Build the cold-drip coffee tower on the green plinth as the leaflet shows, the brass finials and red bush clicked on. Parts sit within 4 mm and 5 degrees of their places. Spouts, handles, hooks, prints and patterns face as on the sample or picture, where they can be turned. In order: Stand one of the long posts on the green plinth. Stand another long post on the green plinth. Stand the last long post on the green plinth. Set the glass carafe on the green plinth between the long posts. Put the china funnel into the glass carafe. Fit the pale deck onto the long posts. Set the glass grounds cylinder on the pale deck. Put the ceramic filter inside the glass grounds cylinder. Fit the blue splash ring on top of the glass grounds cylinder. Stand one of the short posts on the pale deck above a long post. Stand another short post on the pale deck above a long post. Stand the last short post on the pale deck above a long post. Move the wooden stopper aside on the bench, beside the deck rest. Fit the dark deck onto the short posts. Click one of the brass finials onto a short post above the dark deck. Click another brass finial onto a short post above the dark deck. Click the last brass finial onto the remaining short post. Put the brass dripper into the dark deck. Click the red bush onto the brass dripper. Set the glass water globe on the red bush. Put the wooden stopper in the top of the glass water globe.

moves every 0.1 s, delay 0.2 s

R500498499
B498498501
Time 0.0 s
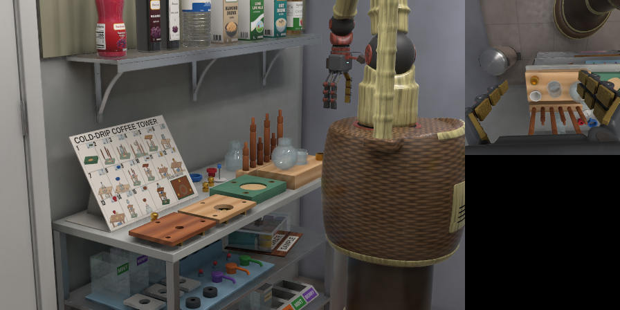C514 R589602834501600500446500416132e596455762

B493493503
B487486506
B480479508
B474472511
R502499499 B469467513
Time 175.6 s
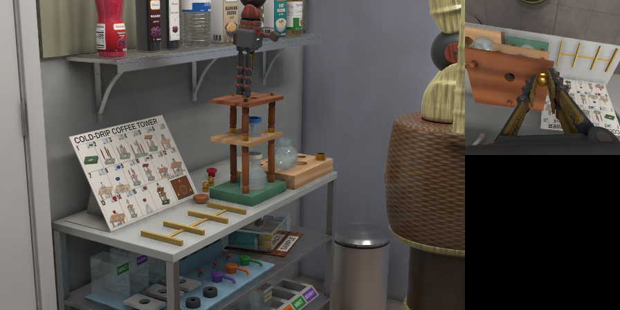C514 R506576763492600505460501408020e599452735

R501508500
R502505500
hold
hold
R503505500
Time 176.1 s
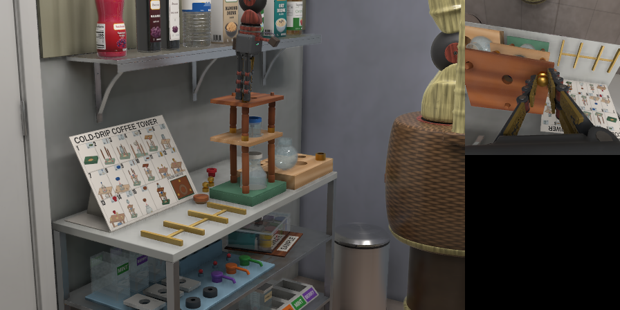C514 R506580763492600505460502408020e597453735

R504510500
R504515500
R505519500
R504520500
hold
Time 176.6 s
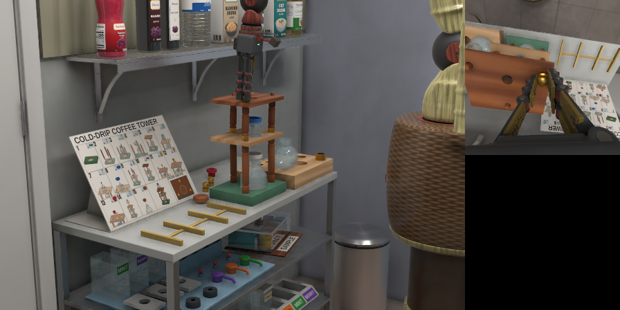C514 R506580763491599505460501408020e597454735

hold
hold
R505510500
R504502500499500499518
R503500500
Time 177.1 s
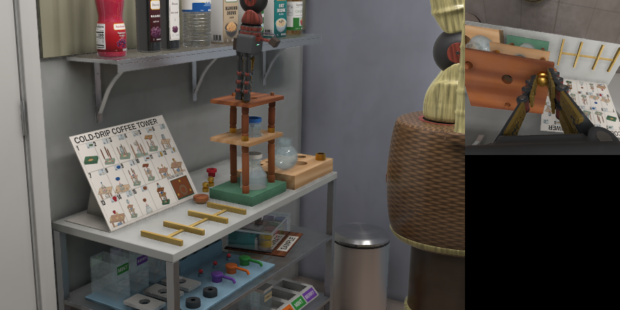C514 R506580763491599505460501408020e596454735

hold
R504499499
hold
R503496500
hold
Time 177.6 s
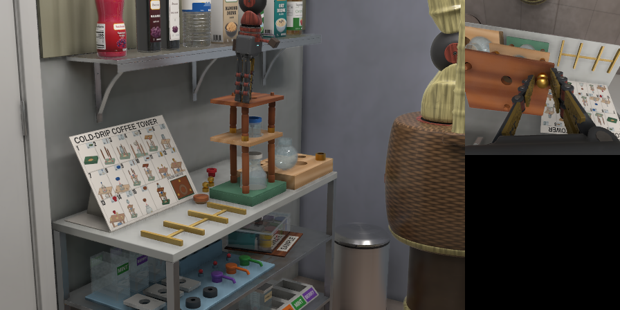C514 R506580763492600505460501408037e597454735

hold
hold
hold
hold
R502499501
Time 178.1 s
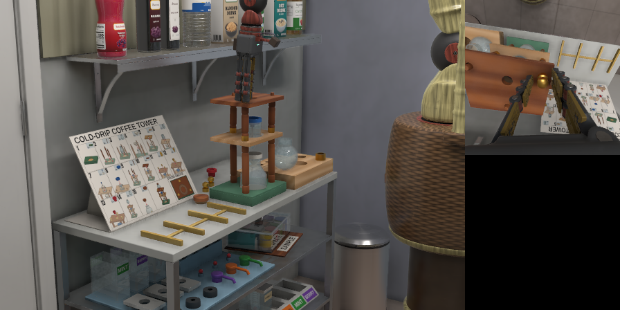C514 R506580763492600505460501408039e597453735

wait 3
R502492500
R502484499
R499475498500497499500
R496472495499494498500
R489478493498490496500
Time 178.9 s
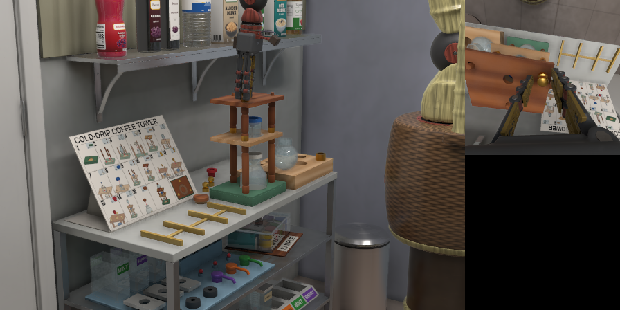C514 R506578763492600505460501408039e599452735

R483489491498486495500
R479503490498483493500
R477510490498482493500
R480516491499482493500
R482518493499481493500
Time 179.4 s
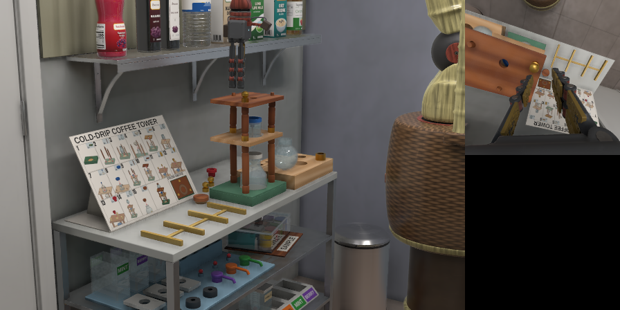C514 R499570759499600502479501402039e593455735

R486521494500481493500
R487523496500481493500
R488525498501482493500
R490528500502481493500
R492530501502481493500
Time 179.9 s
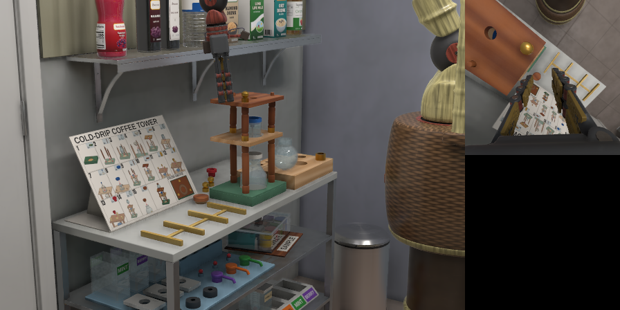C514 R490581756512599502512501401039e576467735

R493530503502481493500
R493531505503482494500
R494532506504482494500
R494533507504481494500
R493534509504481494500
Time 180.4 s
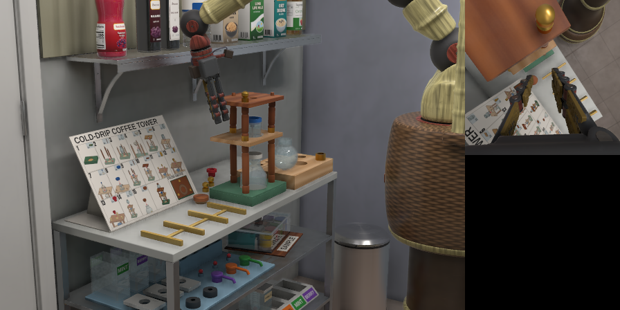C514 R484597756524596512543500410039e562482734

R493535511505482494500
R494535513506482494500
R494535515507482495500
R494536517507481495500
R494536520507481496500
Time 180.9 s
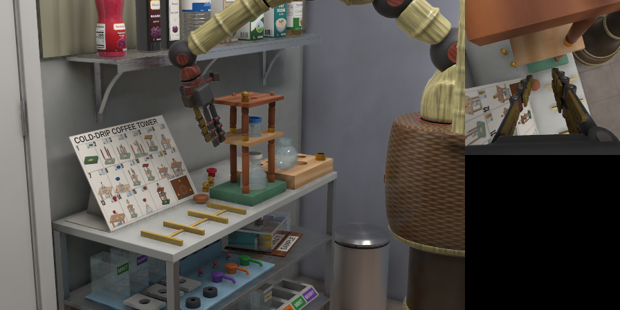C514 R480615761529592528570500428039e552498731

R493537523508482496500
R492537527509482496500
R492538530509482497500
R491537531509483498500
R492533531508485498500
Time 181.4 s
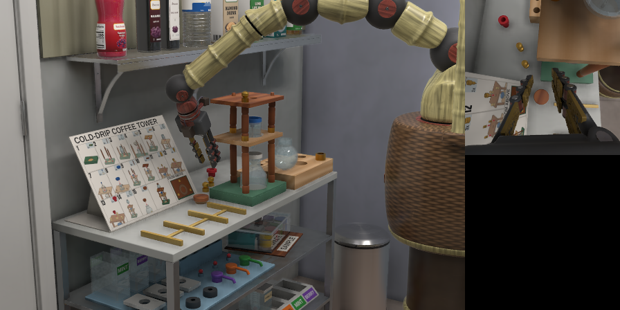C514 R476634772525584548589499454039e546515730

R493524524506489499500
R495514517504492500500
R498505508
hold
hold
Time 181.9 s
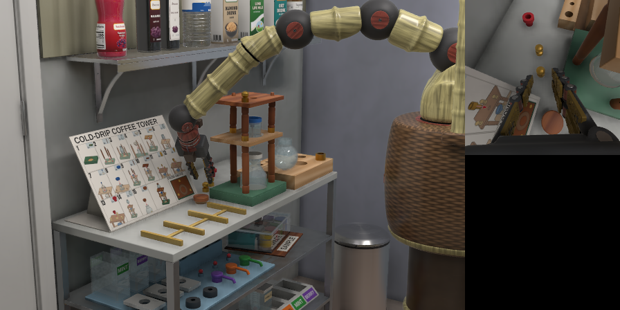C514 R471650784516577562597499476039e543530732

hold
R502502504
R503506508
R505513514
R505516516500500501500
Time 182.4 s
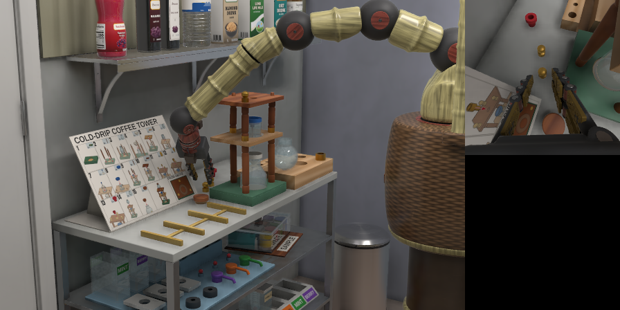C514 R471651785515576563597500477039e543531732

R505515514
R504510510500500501474
R502503506
R502500503
hold
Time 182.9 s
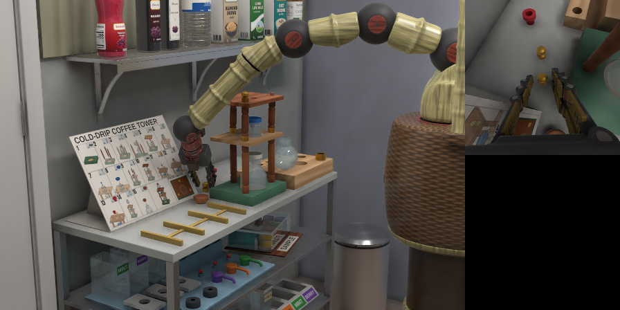C514 R473658792515577562597500476039e543536736

hold
hold
hold
hold
hold
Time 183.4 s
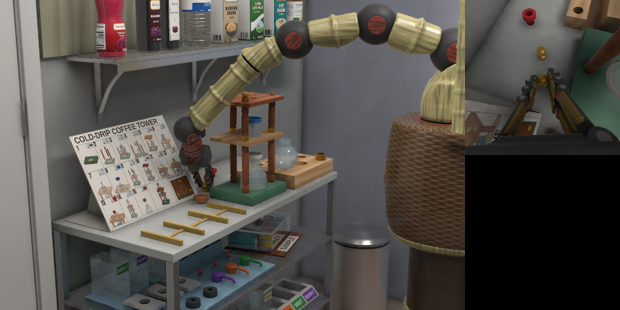C514 R473659792515577563597501476021e543537737

R502491499
R502483497501500500490
R501469488501501500500
R501461478501502499500
R500454468501503499500
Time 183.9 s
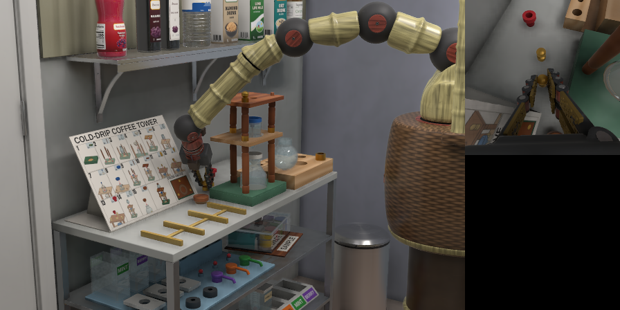C514 R473656792514576563597501477020e543534736

R500453463501503499500
R498452463501503500500
R497451465
R495448469499502500500
R495445473
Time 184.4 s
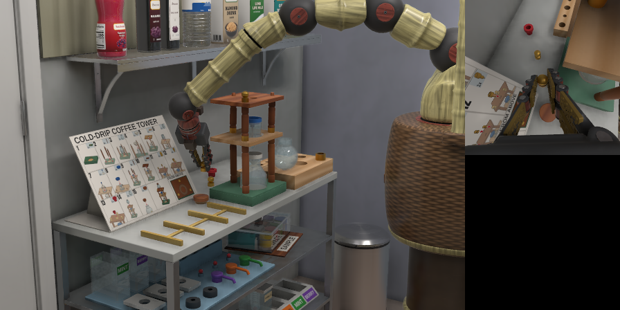C514 R472635777517575564596501473020e545518727

R496442480498502500500
R499440486498501500500
R503439492498501500500
R507439496499500500500
R513440502499500500500
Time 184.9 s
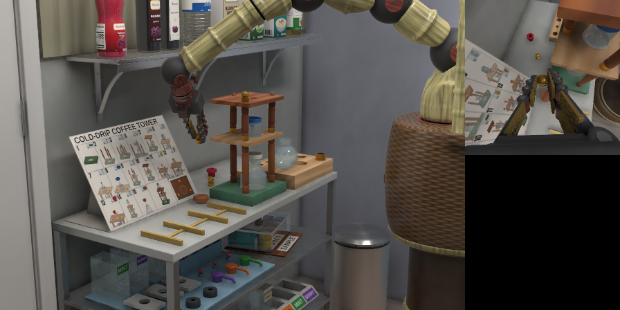C514 R470609764518576562596501471020e550502721

R518442508499499500500
R524448519
R529456528500499499500
R534470537501498499500
R536482542
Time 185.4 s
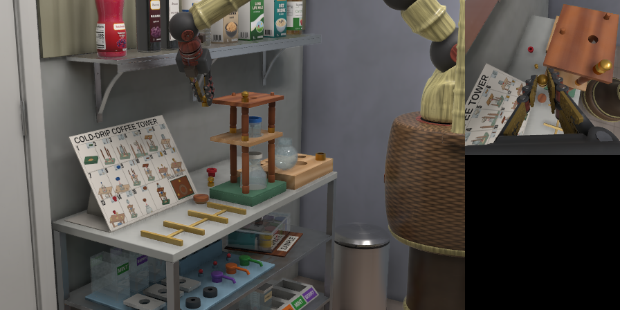C514 R476580766516578561596501473020e562480722

R536495543501498500500
R532502539
R524505529
R515504518
R508501508
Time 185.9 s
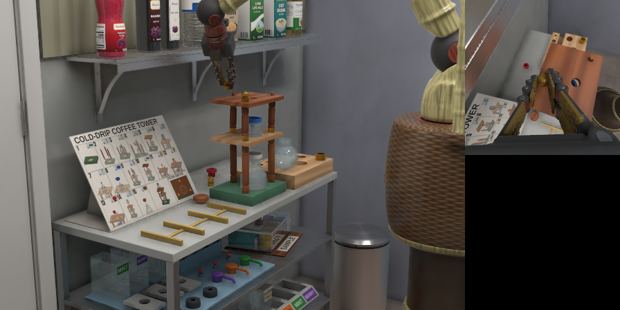C514 R493573786515577562597501476020e575467730

hold
hold
R502498500500499500500
R501498501
R501498501500500500500
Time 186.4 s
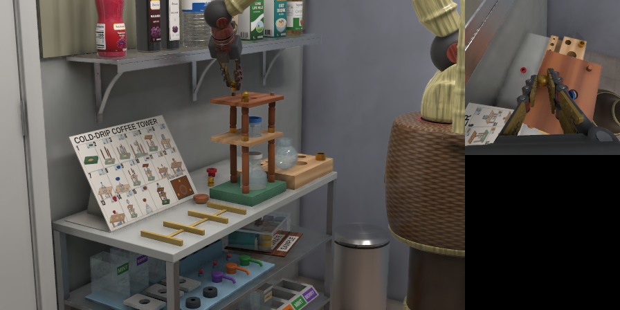C514 R496574791515577562597501476020e577466732

hold
hold
R502499500
R502501500
R502503501
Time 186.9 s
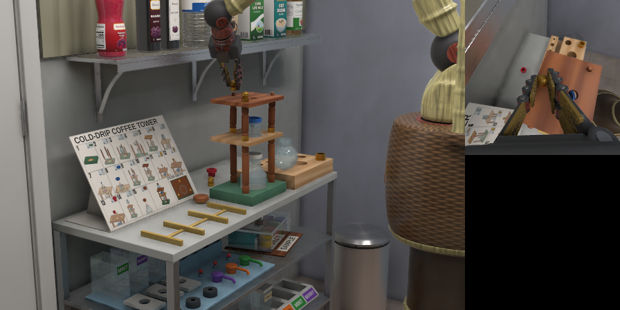C514 R496574791515577562597501476020e577466732

R501505501
R501507501
R502508500
R502505500
hold
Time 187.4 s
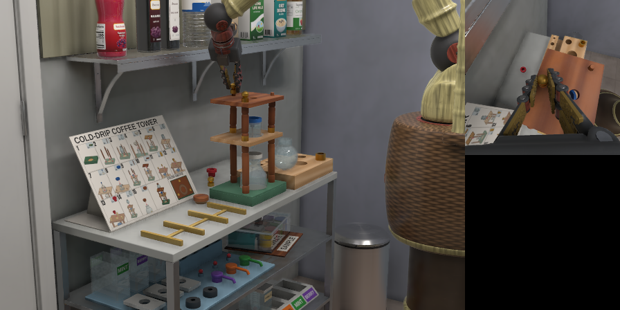C514 R496577791515577562597501476020e575468733

R502499500500499500500
hold
hold
R503503500499500500500
R503507499
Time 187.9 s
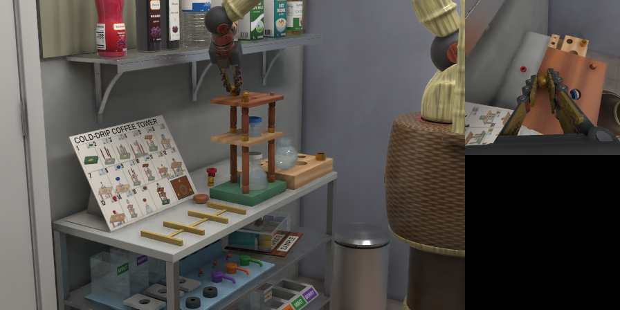C514 R496578791514576563597501477019e575468732

R504511499498500500500
R505514498497501500500
R505515499
hold
hold
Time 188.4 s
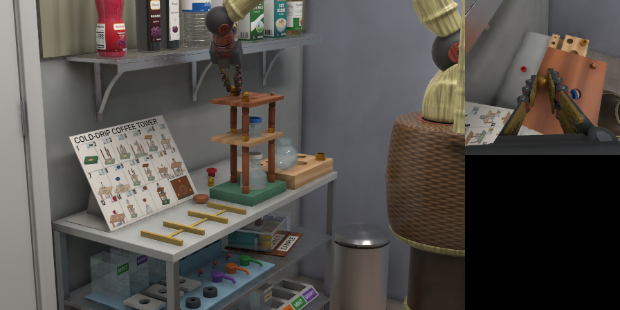C514 R496578790513576563597502477020e575468732

R504508501498500499500
R504501501499500499519
R504500502
hold
hold
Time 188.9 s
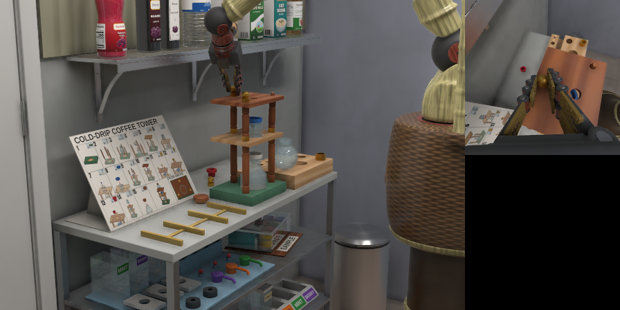C514 R496578790514576563597501477019e575469732

hold
hold
hold
R501498500
R501498500
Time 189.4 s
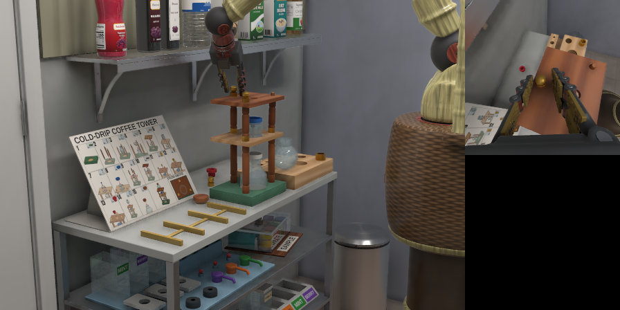C514 R497579791515577562597500477039e575468733

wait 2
R501493497
R501488494
R502483498499500501500
R507482507497499501500
R514482525493499502500
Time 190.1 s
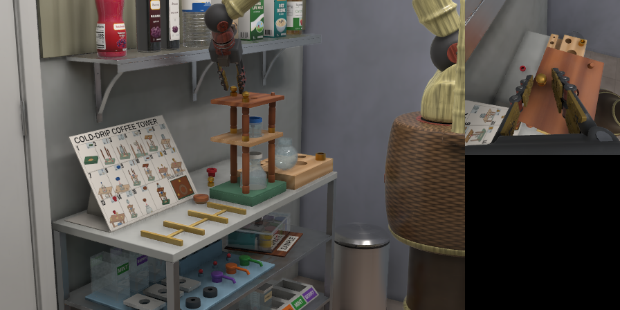C514 R497576789515577562597500477039e576467732

R520486539490500502500
R525492549487501503500
R527501549485501504500
R526512542483502505500
R525521532482504505500
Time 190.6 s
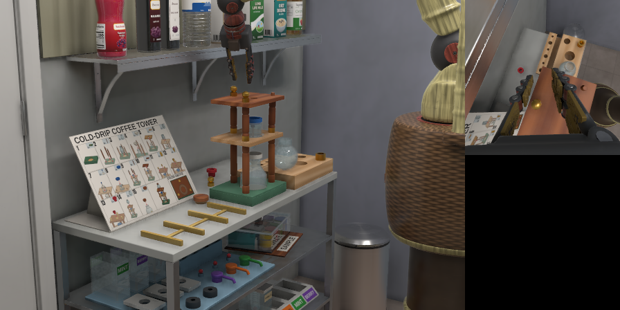C514 R505571805512586550597500477039e585461740

R523532522481505505500
R520538515482506505500
R518545509482506506500
R516550505482506507500
R514553502483506507500
